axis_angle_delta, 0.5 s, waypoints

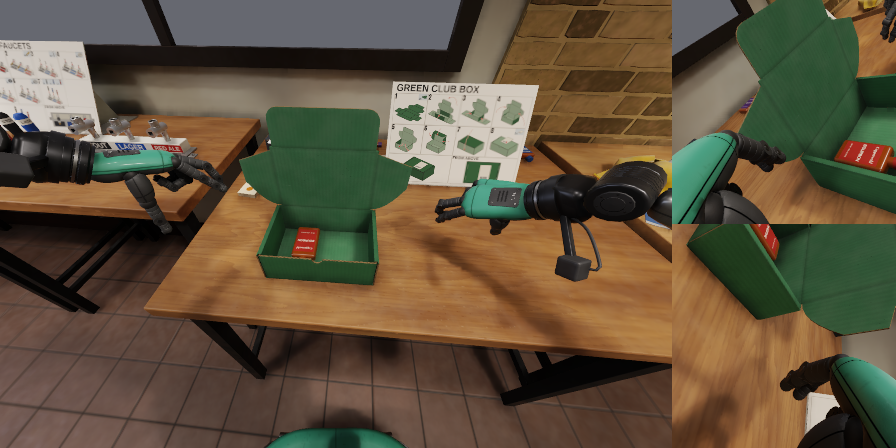R 520 -276 106, 46 -20 -86, 42 91 2, 92, tips 15 -7 125, 24 100 126, 6 101 125, -10 41 66, -21 39 59. L 499 261 172, 7 -30 -95, -72 65 -26, 96, tips 15 12 123, 23 -104 125, 6 -106 125, -10 -40 66, -21 -39 60. Base. Head 0 32. Camera 183 2 437, 71 0 -71, 0 -100 0

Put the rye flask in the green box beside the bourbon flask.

right position: -0.1 -0.2 -0.1; rotation: 1.00 0.00 0.06 0.2; gripper: 9.3; index: 0.0 0.0 0.0; middle: 0.0 0.0 0.0; ring: 0.0 0.0 0.0; little: 0.0 0.0 0.0
left position: -0.1 -0.1 0.1; rotation: 0.26 0.15 -0.95 0.8; thumb: 0.0 -0.1 0.0; index: 0.0 -0.2 -0.1; middle: 0.0 0.0 0.0; ring: 0.0 0.0 0.1; little: 0.0 0.0 0.0
base: 1.4 -11.9 9.4
